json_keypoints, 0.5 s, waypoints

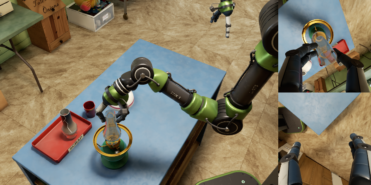R 680 -39 287, 0 0 -100, 100 0 0, 126, tips 0 -75 146, 12 74 147, -12 74 147. L 253 651 285, -1 22 -98, -3 98 22, 35, tips 0 27 145, 12 -26 146, -12 -25 146. Base. Camera -341 735 1062, 65 -21 -73, -29 -96 1
{"right": {"points": [680.8, -39.1, 407.1, 607.4, -39.4, 287.4, 753.5, -39.4, 286.9], "thumb": [0.0, -74.8, 145.6], "index": [11.5, 73.6, 146.7], "middle": [-11.5, 73.6, 146.7]}, "left": {"points": [255.2, 625.1, 402.3, 252.6, 678.3, 291.3, 254.3, 624.5, 279.1], "thumb": [0.0, 26.6, 144.8], "index": [11.5, -26.1, 146.4], "middle": [-11.5, -25.4, 146.1]}, "base": [0.0, 0.0, 0.000]}

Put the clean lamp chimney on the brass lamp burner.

{"right": {"points": [681.2, -38.9, 407.1, 607.9, -39.2, 287.2, 754.0, -39.1, 286.9]}, "left": {"points": [255.1, 625.0, 390.3, 252.8, 671.1, 277.7, 254.1, 631.7, 268.7], "thumb": [0.0, 20.6, 143.8], "index": [11.5, -19.1, 145.4], "middle": [-11.5, -21.3, 146.1]}, "base": [-0.1, 0.1, -0.001]}
